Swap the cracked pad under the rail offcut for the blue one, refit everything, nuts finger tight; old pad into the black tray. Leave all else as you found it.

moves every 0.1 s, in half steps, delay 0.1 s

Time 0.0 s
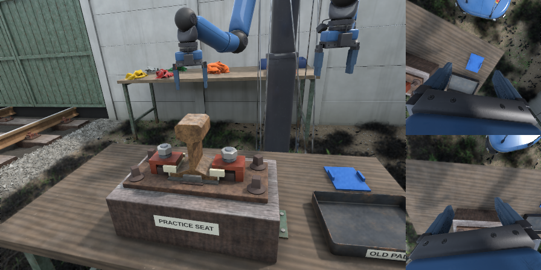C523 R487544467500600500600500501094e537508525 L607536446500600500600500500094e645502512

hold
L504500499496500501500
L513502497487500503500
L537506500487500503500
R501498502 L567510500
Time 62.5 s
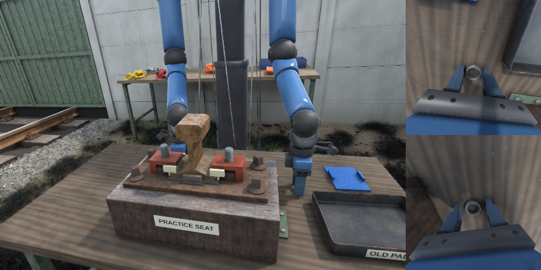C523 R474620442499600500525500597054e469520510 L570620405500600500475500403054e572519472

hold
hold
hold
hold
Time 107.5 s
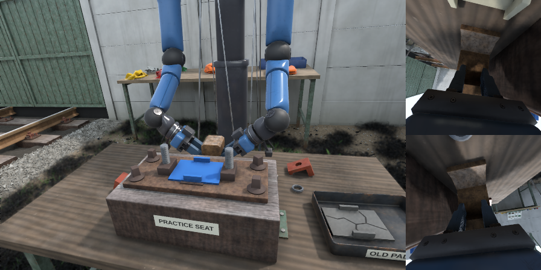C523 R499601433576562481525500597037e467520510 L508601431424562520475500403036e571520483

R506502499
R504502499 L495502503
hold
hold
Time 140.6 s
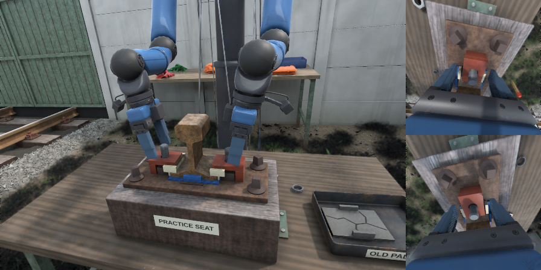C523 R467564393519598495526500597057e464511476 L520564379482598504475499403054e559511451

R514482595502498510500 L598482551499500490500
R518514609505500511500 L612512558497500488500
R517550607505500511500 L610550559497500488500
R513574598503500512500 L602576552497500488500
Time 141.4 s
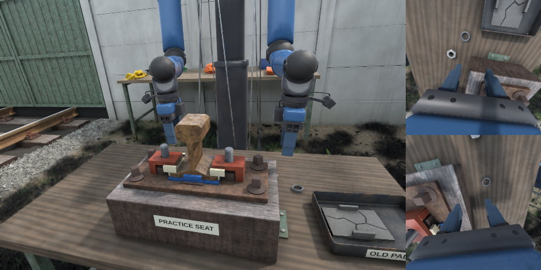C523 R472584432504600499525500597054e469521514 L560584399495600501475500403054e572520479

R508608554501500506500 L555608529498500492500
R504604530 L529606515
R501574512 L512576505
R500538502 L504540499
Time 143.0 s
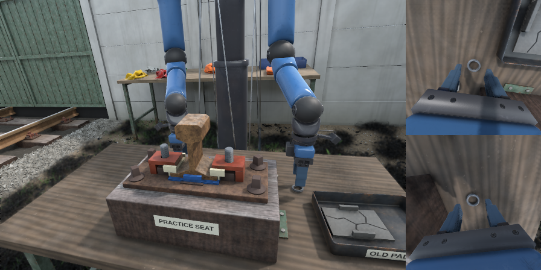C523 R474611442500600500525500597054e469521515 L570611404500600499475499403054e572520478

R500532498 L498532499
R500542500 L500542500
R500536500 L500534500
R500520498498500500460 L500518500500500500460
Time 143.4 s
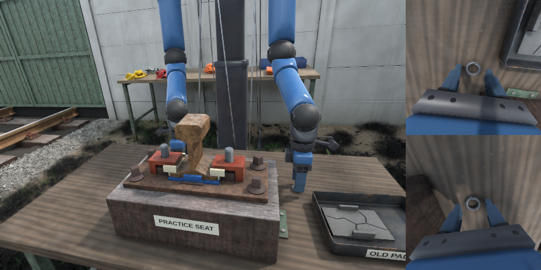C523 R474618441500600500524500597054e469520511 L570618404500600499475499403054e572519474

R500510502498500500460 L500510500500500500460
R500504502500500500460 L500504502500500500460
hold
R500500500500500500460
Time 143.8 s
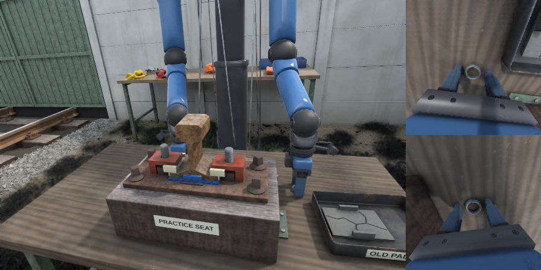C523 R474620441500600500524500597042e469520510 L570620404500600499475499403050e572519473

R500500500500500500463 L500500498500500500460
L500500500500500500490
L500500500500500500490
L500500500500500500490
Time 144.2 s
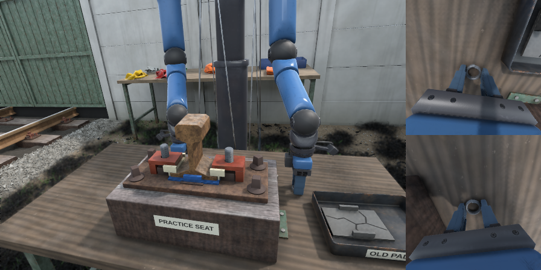C523 R474620441500600500524500597036e469520510 L570620404500600499475499403036e572519473

hold
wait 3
R500486500 L500486500
R500466500 L500466500
R500426498 L498426500
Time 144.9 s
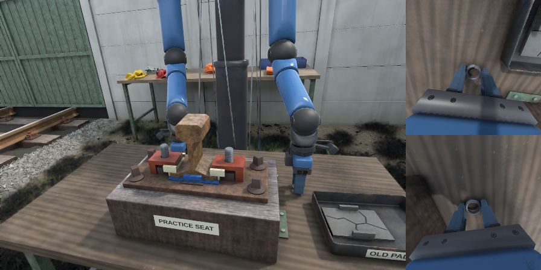C523 R474616441500600500524500597036e469521512 L570616404500600499475499403036e572520475

R500390494 L491392498
R497376474 L468376488
R495378450 L442376476
R496386427 L422386462
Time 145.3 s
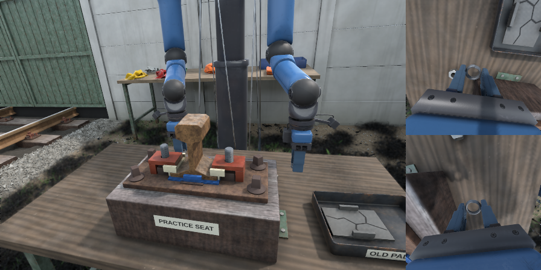C523 R474591436500600499524501597036e469521515 L563591402500600499475499403036e572520481

R494392413 L410394455
R493396409 L406398454
R493402409 L401400453
R494416403 L394414451
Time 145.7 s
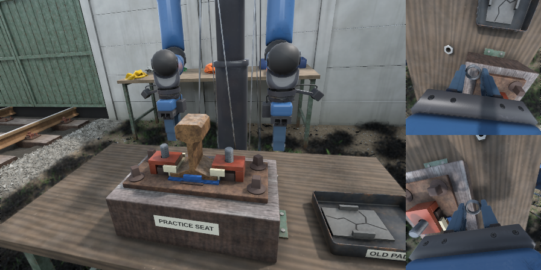C523 R472568416500600500525500597036e469518496 L543569392500600499475499403036e566518469

R492438397 L386436449
R492468395 L383466445500498500500
R493492401 L392492447
R494502427 L422502462
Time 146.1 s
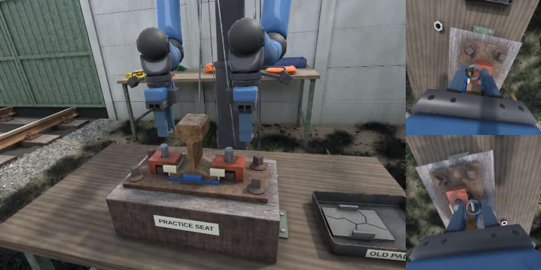C523 R471560394500600501525499597036e469509473 L518560381501600500476500403036e554510452

R498502461 L458500480
R501500487 L484498494
R502496500
L500498502
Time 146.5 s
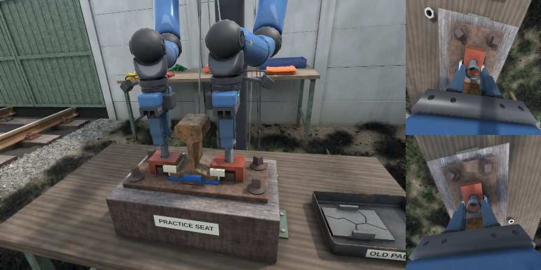C523 R470560388500600500525500597036e469506469 L512560378501600499476499403036e550508448

L500500500
R500502498
hold
hold
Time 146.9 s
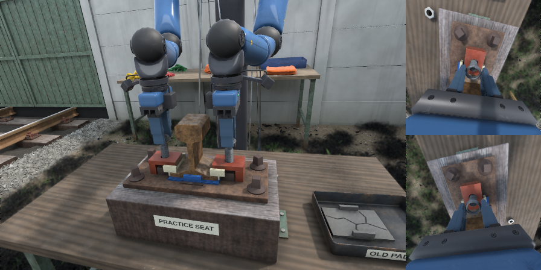C523 R470561388500600500525500597036e469506469 L512560378500600499476499403036e550508448

hold
hold
hold
R500504502 L500504502502502500500
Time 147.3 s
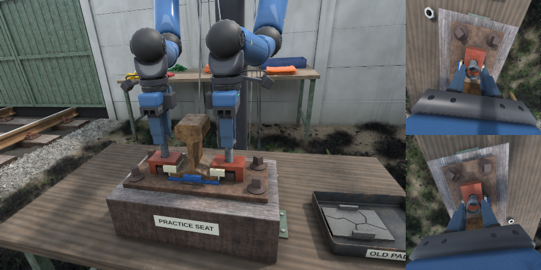C523 R470560389500600500525500597036e469506469 L513560378500600499476499403036e550508448

R500512502 L502512501502502501500
R500526500 L502526500
R500536500 L500536500
R500538500 L500540500
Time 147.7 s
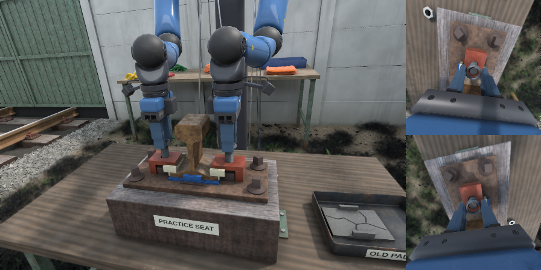C523 R470566389500600500525500597036e469507469 L513566378500600500475500403036e551508448

R500538502 L500538502
R500526500 L500528502
R500514500 L500516502
R500506500
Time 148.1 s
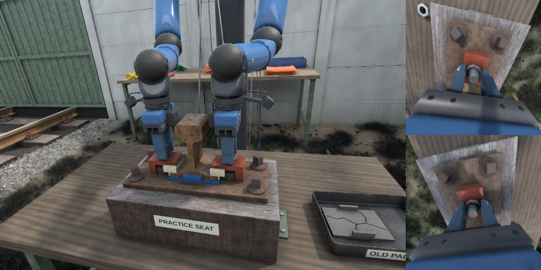C523 R470572389500600500525500597036e469506468 L513572378500600500475500403036e551508448

hold
L500500500
hold
R500500500500502502518 L500500500500500500518
hold
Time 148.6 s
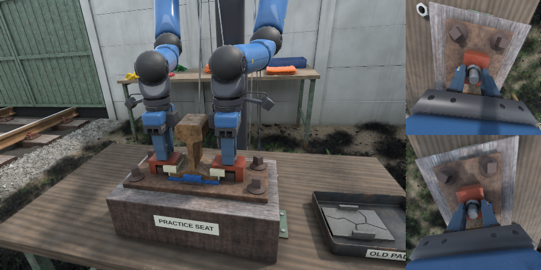C523 R470572389500600500525500597036e469506468 L513572378500600500475500403036e551508448

R500500500500500500500
hold
hold
hold
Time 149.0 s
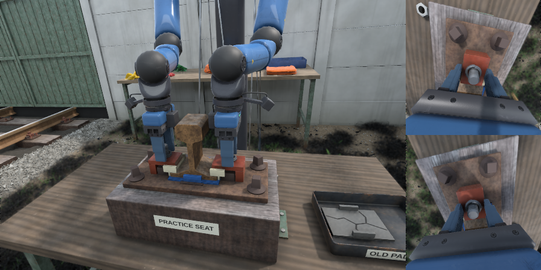C523 R470572389500600500525500597054e469506468 L513572378500600500475500403054e551508448

hold
hold
R500486502500500500496 L500486500500500500496
R499470502 L500470502500498500500
R495448512500496500500 L506448509500488500500
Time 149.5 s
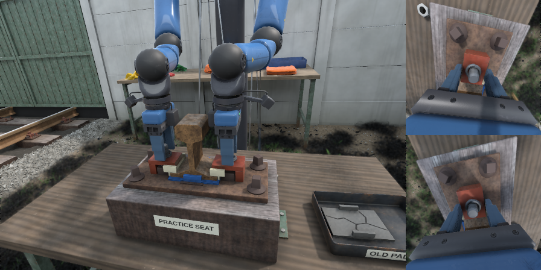C523 R470569389500600500525500597054e469507469 L513569378500600500476500403054e551508448

R484436527500492500500 L518436520500474500500
R465452556500486500500 L540452543500444500500
R447478584500480500500 L560480565502414500500
R439494600502474500500 L569496577502398500500
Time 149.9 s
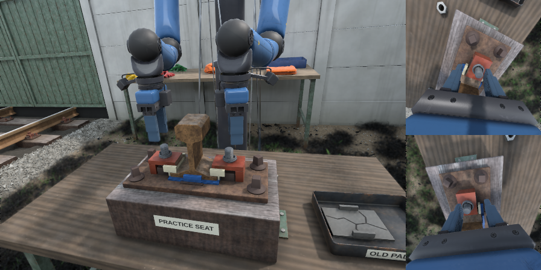C523 R463560400500600499515501599050e467512480 L521560386499600500516500401050e557513457

R436506605502472500500 L572504579500394498500
R436534603500474500500 L574532578501394498500
R437562601500474500500 L571562575502396500500
R443586593502476501500 L565588568500404500500
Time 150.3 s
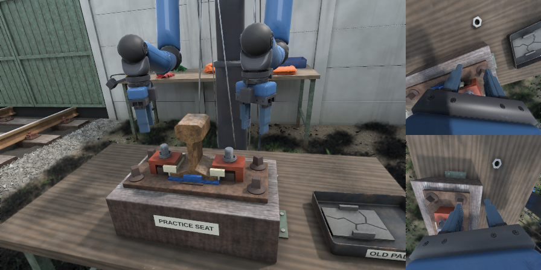C523 R449566422501600499495501600050e465519500 L537566403500600500582500443050e567520476

R448602586502478501500 L561604563500412500500
R449612581500478500500 L560610563500414500500
R451614576500480500500 L555612560500418500500
R461616564500484502500 L543616549500434498500
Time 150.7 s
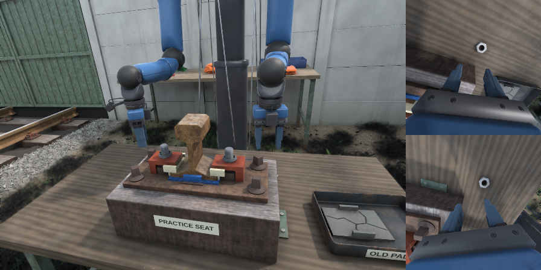C523 R437593442501600500477500597050e467521514 L551593418500600500599500511050e574521492

R471612547499488502500 L531612533500452498500
R484582525 L517580518500474500500
R493544506 L505544505
R500518498500500502500 L501518498
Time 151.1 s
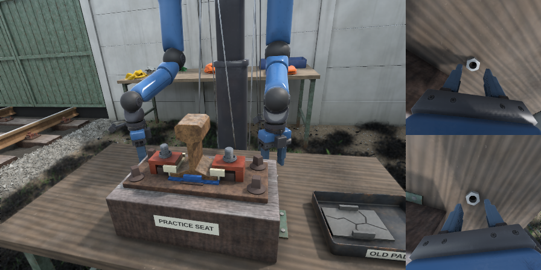C523 R434609447500600500473500596050e467521514 L554609421500600500596500527050e574521493

R500506500 L500506500
hold
hold
L500498500
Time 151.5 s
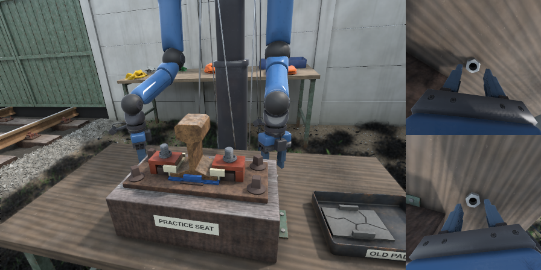C523 R434609447500600500473500596050e467521514 L554609422500600500596500527050e574521493

hold
hold
R502500500
R502502500 L500500500
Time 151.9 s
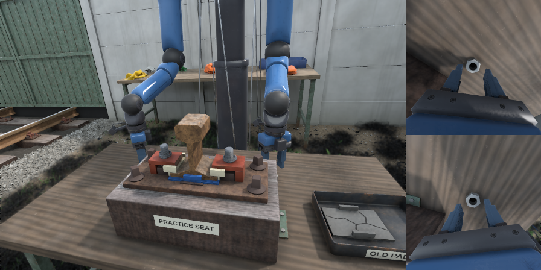C523 R434609447500600500473500596050e467521514 L554609421500600500596500527050e574521493

R500508500 L500508498500498500500
R500518498 L500518498
R500534498 L500534498
R500546498 L500546498
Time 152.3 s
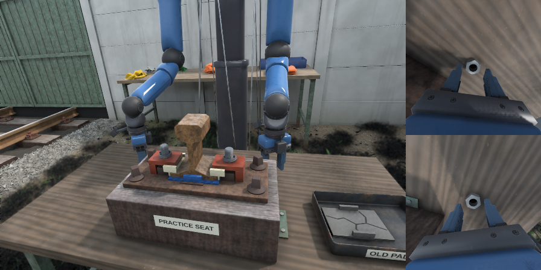C523 R434613447500600500473500596050e466520512 L554613421500600500596500528050e573521491

R500538500 L500538500
R500522500500500498460 L500522500498500500460
R500510502500500498460 L500510500498500500460
R500504500500500500460 L500504502500500500460
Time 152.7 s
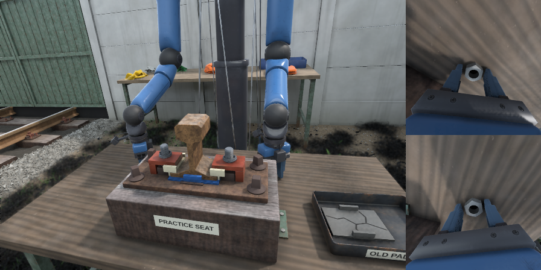C523 R434620447501600500473500596048e464520508 L554619421500600500596500528037e572521488

L500502502500500500460
R500500500500500500460 L500500500500500500490
L500500500500500500490
L500500500500500500490
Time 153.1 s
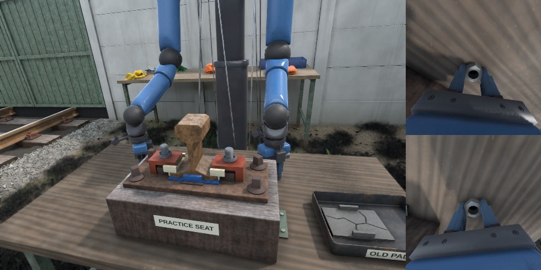C523 R434620447501600500473500596036e464520508 L554619421500600500596500528036e572521488

hold
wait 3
R500486500 L500488500
R500468500 L500470500
R500432500 L500432500500498500500
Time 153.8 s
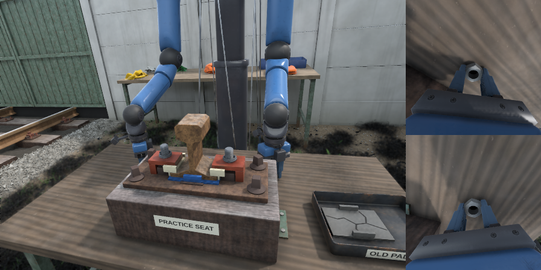C523 R434616446501600500473500596036e465520510 L554617421500600500596500528036e573521489

R503398495500498500500 L497396497500494500500
R515380478500490500500 L483380484500478500500
R528378458500480500500 L469378469500458500500
R538384439502470500500 L457384451502438500500
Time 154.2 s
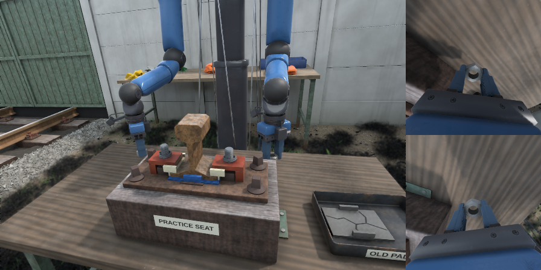C523 R437592442500600499466501594036e468521515 L550592418500600499590500544036e574521493

R546392422502464500500 L448392441502426500500
R550396415500462500500 L440394437500420500500
R552398414500460498500 L440398435500418502500
R556412411500458498500 L438412433500412502500
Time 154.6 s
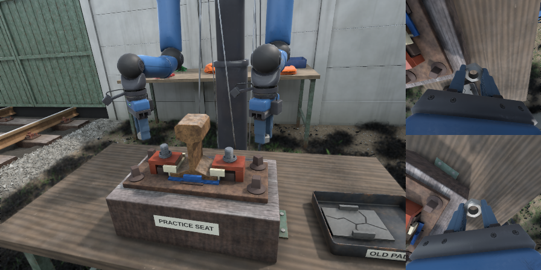C523 R447569424500600500441500581036e465519502 L538569404500600500551500586036e568520478

R561432406500454498500 L433432431500404500500
R563462401500452500500 L429462425500400500500
R563488397500452500500 L429488423500398500500
R561500400500454498500 L432500427498402500500
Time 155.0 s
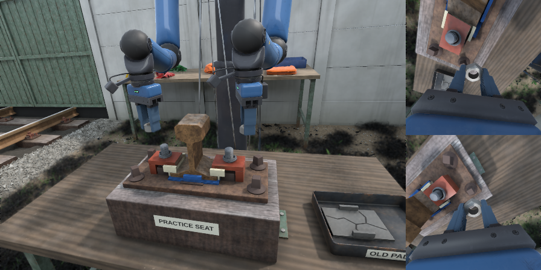C523 R461560403500600501416499555036e466513482 L523560389501600501479499598036e558514459

R556502411498458499500 L438500433498412500500
R538500441498472499500 L458500455499438502500
R521498470498486500500 L478498479499466502500
R508498490498494500500 L492498494498484500500
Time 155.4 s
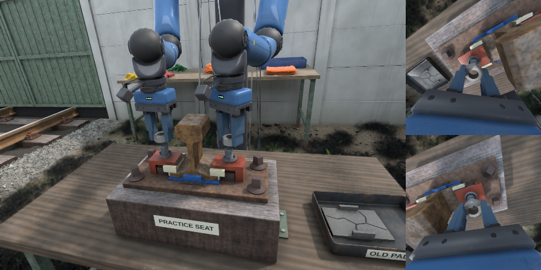C523 R470561389500600501406500535036e469507469 L513560378500600501436500577036e551508448

R504498499
L499500502
L500500500
hold
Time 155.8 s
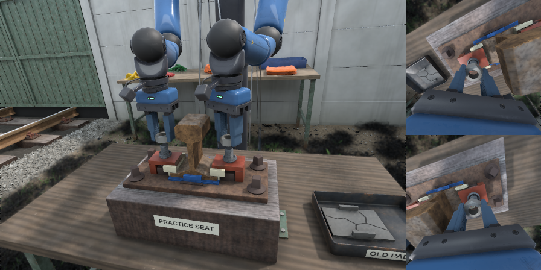C523 R470560389500600500406500534036e469506469 L513560378500600500434500575036e551508448

hold
R500498500500498500500
hold
R500498502500500500500
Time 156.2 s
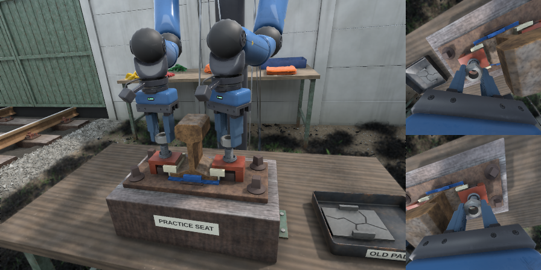C523 R470560388500600500406500534036e469506468 L513560378500600500434500575036e551508448

hold
R499504502 L500504502
R499510502 L501510504499498502500
R499518502 L501520504
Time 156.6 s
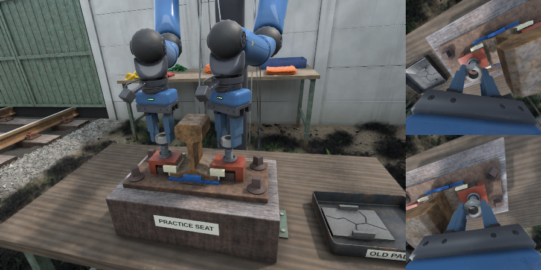C523 R470562389500600500406500534036e469507469 L513561378499600500434500575036e551508449

R500522500 L500526502498500500500
R500520500 L500522502
R500512500 L500514502
L500508502
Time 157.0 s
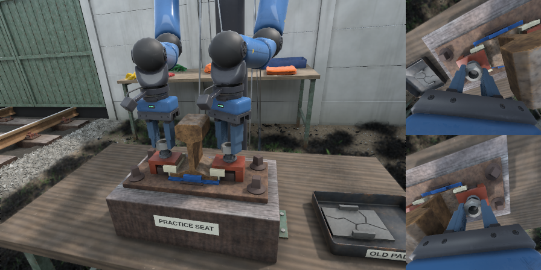C523 R470566389500600500406500534036e469506469 L513566378499600499434500575036e551509449

R500500502 L500504502
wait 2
L500500502
L500494502
L500482502
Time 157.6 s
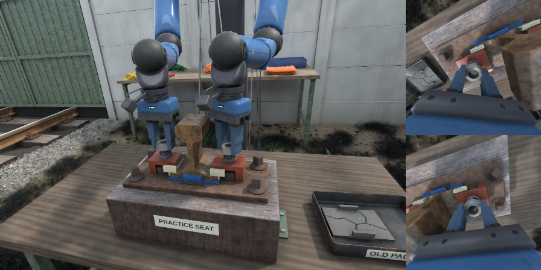C523 R470566389500600500406500534036e469507469 L513566378499600499434500575036e551509449

L500470502
L500466502
L499462502
hold
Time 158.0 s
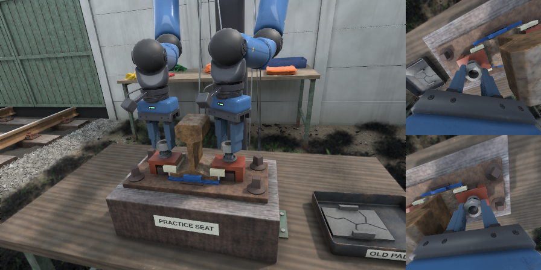C523 R470566389500600500406500534036e469506469 L513562378499600499434500575036e551509449

L500496500
hold
hold
hold
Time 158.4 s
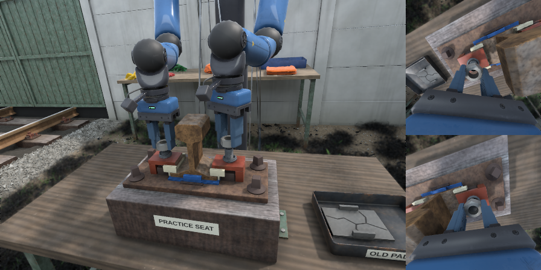C523 R470566389500600500406500534036e469507469 L513561378499600499434500575036e551508449

L500510502
L500520502499500502500
L500524502
L500522500
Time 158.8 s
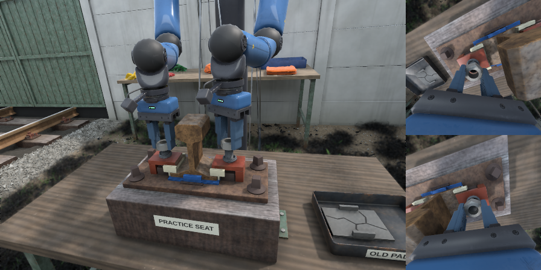C523 R470566389500600500406500534036e469507469 L513564378498600498434500575036e552509450

L500512502
L500504502
hold
hold
R500500502500550500500 L500502502501548498500
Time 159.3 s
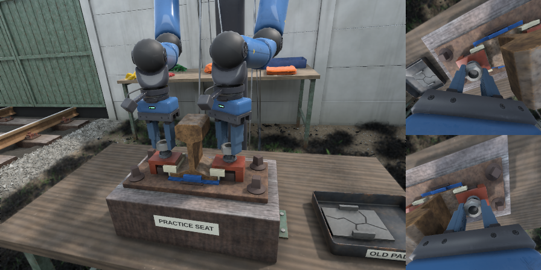C523 R470566389500600500406500534036e469506469 L513566378498600498434500575036e552509449

R500500500500598500500 L500502500503598495500
R500500500500614500500 L500502500501616496500
R500500500500614500500 L500502500501616498500
R500500500500616500500 L500502500500616498500
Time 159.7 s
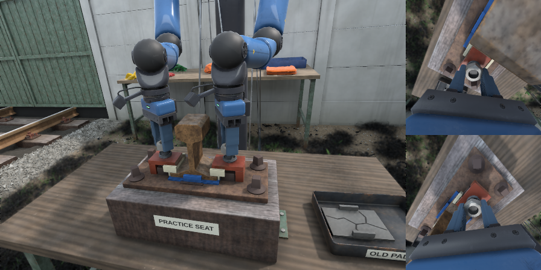C523 R470566389500600500458500591036e469507469 L513566378499600500507500600036e551508448

R500500502500616500500 L500502500500616498500
R499500502500616500500 L500502500500616498500
R499500502500614500500 L498502500498616499500
R499500502500614500500 L498502500498616499500
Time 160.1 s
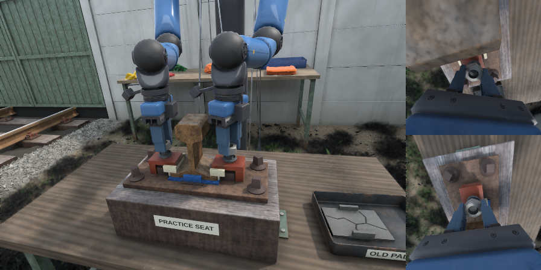C523 R470566388500600500543500590036e469507469 L513566377499600500580500559036e551508448

R499500502502616500500 L498502500498618499500
R499500502502616500500 L498502500498618499500
R500500502500616500500 L498502500498616500500
R500500502500616498500 L498502500498616500500
